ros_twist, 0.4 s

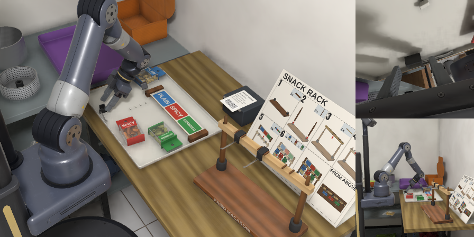R 355 201 36, -58 22 -78, -35 -94 0, 53. Base. Camera -328 -943 1121, 50 55 -67, 74 -68 0

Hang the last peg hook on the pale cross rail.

twist: {linear: {x: -0.017, y: 0.009, z: -0.029}, angular: {x: 0.00, y: 0.00, z: 0.00}}
gripper: {position: 0.053}
cmd_vel: {linear: {x: 0.000, y: 0.000}, angular: {z: 0.000}}
